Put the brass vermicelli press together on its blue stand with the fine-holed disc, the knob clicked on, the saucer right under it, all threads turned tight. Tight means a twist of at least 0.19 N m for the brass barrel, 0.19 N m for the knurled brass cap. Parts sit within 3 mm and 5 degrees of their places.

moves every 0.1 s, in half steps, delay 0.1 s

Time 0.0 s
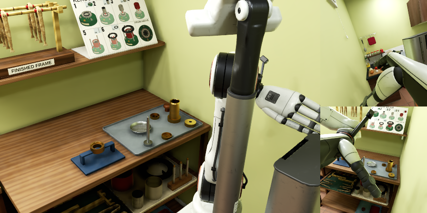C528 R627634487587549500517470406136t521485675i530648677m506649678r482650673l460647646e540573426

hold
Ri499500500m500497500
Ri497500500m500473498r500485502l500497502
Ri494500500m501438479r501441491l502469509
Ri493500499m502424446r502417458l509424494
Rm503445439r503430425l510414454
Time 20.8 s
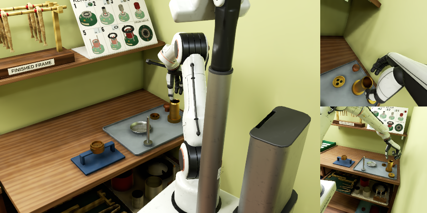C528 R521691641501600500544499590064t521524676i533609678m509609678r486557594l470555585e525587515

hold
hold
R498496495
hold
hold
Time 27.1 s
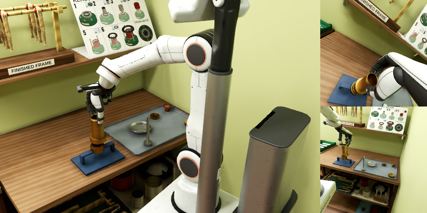C528 R435678554498600501453498588044t522534676i534600678m508598678r486560580l469560573e530572468

R498496499499498502500
hold
hold
R504502500
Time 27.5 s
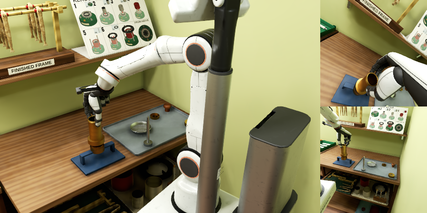C528 R434678554497600501452498587044t522534676i534600678m508598678r486560580l469560573e530572469

R504512500501500498500
R504518500
R503518499
R503516499m501491497r499501499
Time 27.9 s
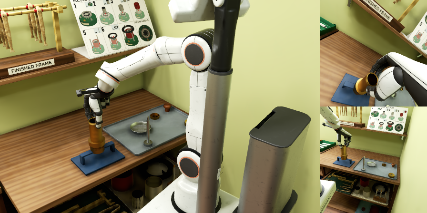C528 R434682554498600501451498587044t522534676i534600678m508598678r486560580l469560573e529572470

R500512500502504501500
R501506498502520501500
R501500498500538500500
R501500498500562500500
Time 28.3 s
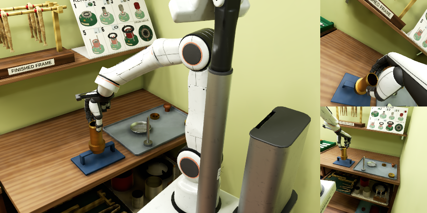C528 R435685553498600502461498592044t521533676i534599678m509598678r485561579l469560572e526572471

R501500498500578500500
R501500498500588500500
R501500498499590497500
R499500497499590497500
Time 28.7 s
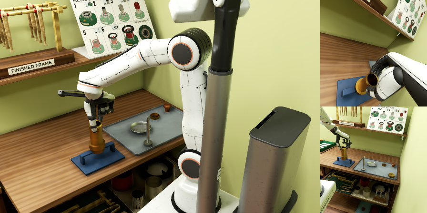C528 R435684554499600503518497598044t521533676i534599678m509598678r485561579l469560572e513575477

R501500498499590497500
R501500498499590497500
R501500498498590499500
R500500500498590499500i498491498r500501500
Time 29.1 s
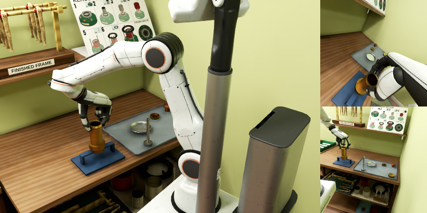C528 R434684553501600504576496565044t521533676i534599678m509598678r485561579l469560572e495582485

R500500500496590498500
R501500498496592498500
R503502499497590501500
R503502499497590501500
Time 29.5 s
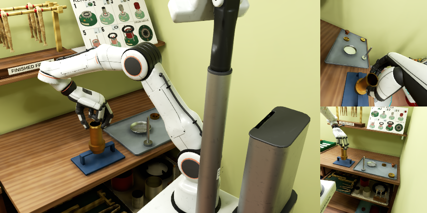C528 R434684553504600502600496503044t521533676i534599678m509598678r486561579l469560572e483594497

R503500499497590501500
R502500501497588501500
R502502501497590501500t503520496
R503500499497592501500
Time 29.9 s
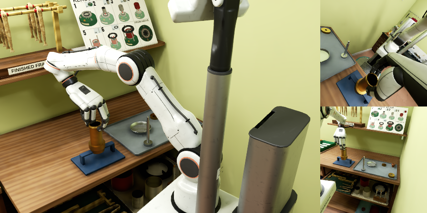C528 R433684553505600500579496439044t521533676i534599678m509598678r486561579l469560572e481602509

R503504499497588503500t502516497i498492498m500493498
R504504500497574503500t500506499i499497499m500498499
R503502499497554503500t499500500i500501500m500501500
R503502499498530504500t500499500i500502500m500501500
